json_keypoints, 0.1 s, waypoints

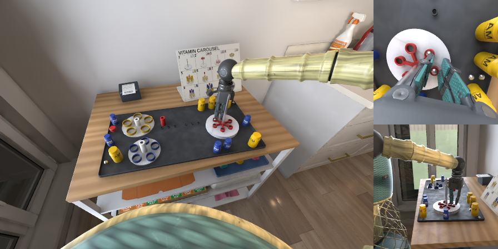R 743 25 857, -7 -1 -100, 99 14 -8, 21. Camera 128 23 1372, 67 20 -71, 29 -96 0
{"arm": {"points": [751.8, 26.0, 976.4, 722.4, 22.1, 858.3, 763.3, 27.8, 855.2]}}

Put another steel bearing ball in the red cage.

{"arm": {"points": [750.9, 25.0, 976.9, 722.5, 21.4, 858.5, 763.4, 27.2, 855.8]}}
